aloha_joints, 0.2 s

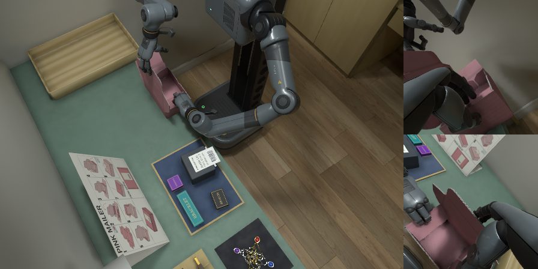R joints 60 46 -52 129 65 -101 73, 449 -23 1034, -33 -7 -94, 92 19 -34, 96, tips 17 -13 122, 29 108 123, 6 107 124, -13 40 67. L joints 25 66 -61 96 -31 48 67, 426 110 848, 0 -51 -86, 2 86 -51, 26, tips 17 -25 123, 25 -68 125, 6 -68 124, -13 -40 66. Torso joints 666. Base. Camera 778 800 2063, -25 -37 -90, -82 57 -1
[0.431, 1.160, -1.065, 1.671, -0.539, 0.845, 1.176, 0.27, 0.017, -0.025, 0.123, 0.025, -0.068, 0.125, 0.006, -0.068, 0.124, -0.013, -0.040, 0.066, 1.055, 0.810, -0.904, 2.250, 1.140, -1.766, 1.275, 1.00, 0.017, -0.013, 0.122, 0.029, 0.108, 0.123, 0.006, 0.107, 0.124, -0.013, 0.040, 0.067, 0.666, 0.000, 0.000, 0.000]

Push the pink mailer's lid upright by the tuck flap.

[0.435, 1.151, -1.075, 1.657, -0.547, 0.842, 1.179, 0.26, 0.017, -0.025, 0.123, 0.025, -0.068, 0.125, 0.006, -0.065, 0.125, -0.013, -0.040, 0.066, 1.054, 0.809, -0.904, 2.252, 1.144, -1.768, 1.277, 1.00, 0.017, -0.013, 0.122, 0.029, 0.105, 0.124, 0.006, 0.107, 0.124, -0.013, 0.040, 0.067, 0.666, 0.000, 0.000, 0.000]
